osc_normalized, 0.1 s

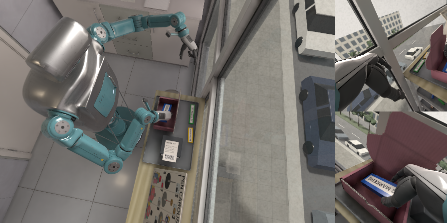R 460 -7 85, -5 28 -96, 99 15 0, 30, tips 15 16 124, 15 77 125, 6 45 63. L 539 314 219, 5 -39 -92, -91 37 -21, 52, tips 16 -1 124, 15 -93 125, 6 -43 74. Base. Camera 513 -334 1082, -4 33 -94, 98 18 3

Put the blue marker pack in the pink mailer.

[0.000, 0.000, 0.000, 0.000, 0.000, 0.000, 0.68, 0.000, 0.000, 0.000, 0.000, 0.000, 0.000, 0.000, 0.000, 0.000, 0.000, 0.000, 0.000, 0.000, 0.000, 0.000, -0.09, 0.000, 0.000, 0.000, 0.000, 0.000, 0.000, 0.000, 0.000, 0.000, 0.000, 0.000, 0.000]
